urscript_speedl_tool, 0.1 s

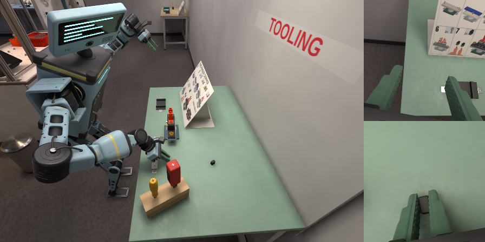R -65 717 526, 62 79 4, 9 -2 -100, 13. L -185 403 1236, 65 76 -6, -9 0 -100, 58. Base. Camera 1590, 1 66 75, 100 -1 0

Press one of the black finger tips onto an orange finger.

speedl(in_tool([0.000, 0.000, 0.000, 0.00, 0.00, 0.00]), a=5) # right
rq_move(255) # right
speedl(in_tool([0.000, 0.000, 0.000, 0.00, 0.00, 0.00]), a=5) # left
rq_move(121) # left
set_base([0.000, 0.000, 0.00])
